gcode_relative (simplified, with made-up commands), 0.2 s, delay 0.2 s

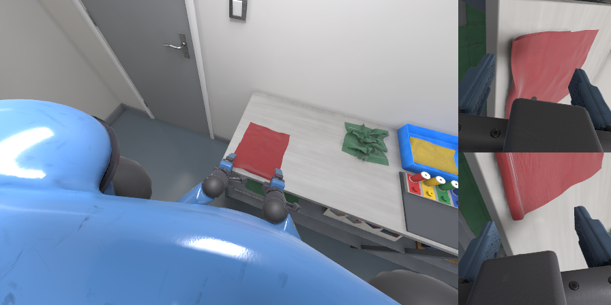R 370 -86 887, 72 -1 -70, 70 0 72, 86. L 371 124 887, 72 -1 -70, 70 -1 72, 86. Base. Camera 90 23 1564, 44 17 -88, 36 -93 0

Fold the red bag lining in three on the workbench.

T1 G91 G1 X0.5 Y0.2 Z-4.1
T2 G91 G1 X0.7 Y-0.2 Z-4.1
